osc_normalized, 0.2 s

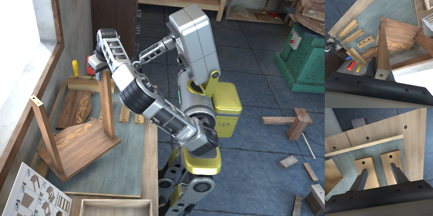R 295 -514 37, 0 0 -100, -100 3 0, 65. L 428 -67 459, 16 -22 -96, 70 71 -5, 18. Base. Camera 282 883 1166, -9 -74 -67, -99 2 11

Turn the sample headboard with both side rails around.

[0.000, 0.000, 0.000, 0.000, 0.000, 0.000, -0.18, -0.056, 0.077, 0.001, 0.017, -0.012, -0.352, 1.00, 0.000, 0.000, 0.000]
